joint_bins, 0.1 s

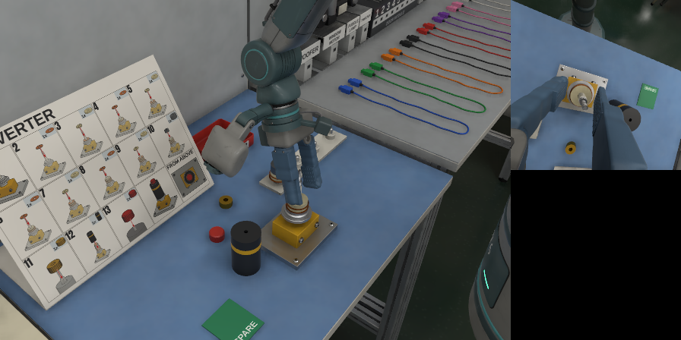R joints 10 50 103 13 46 -3, 499 -38 122, -28 22 -94, 32 94 12, 46. Torso joints 337. Base. Camera 334 632 748, 26 -73 -64, -94 -34 1

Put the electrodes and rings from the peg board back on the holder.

128 121 129 127 133 130 130 128 128 128 128
